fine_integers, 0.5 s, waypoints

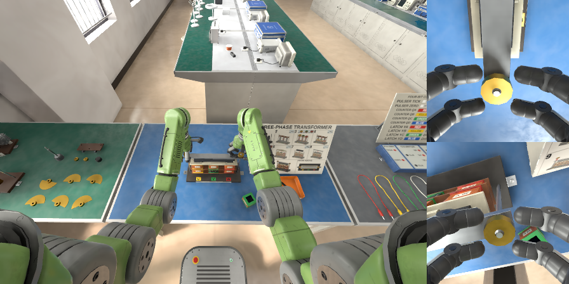R 544 -135 1011, 0 0 -100, -25 -97 0, 25, tips 18 -20 130, 18 22 130, -18 21 131, -18 -21 130. L 546 134 1010, 0 0 -100, -100 3 0, 27, tips 18 22 131, 18 -21 130, -18 -20 131, -18 21 130. Base. Head 0 52. Camera 109 0 1683, 61 0 -79, 0 -100 0
54361,-13507,101092,-31141,4006,0,2550,1823,-1953,13025,1842,2197,13021,-1842,2147,13055,-1842,-2121,13022,54616,13403,101025,-21826,22578,43,2701,1825,2159,13067,1842,-2142,13036,-1842,-2006,13054,-1842,2089,13047,0,0,0,-3,9090

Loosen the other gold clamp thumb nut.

54347,-13535,101089,-24316,19867,6,2194,1823,-1861,13108,1842,1918,13052,-1842,1929,13061,-1842,-1884,13081,54639,13366,101016,-6714,30685,24,2212,1826,1915,13069,1842,-1911,13024,-1842,-1979,13076,-1842,1957,13108,9,-6,-3,-4,9089
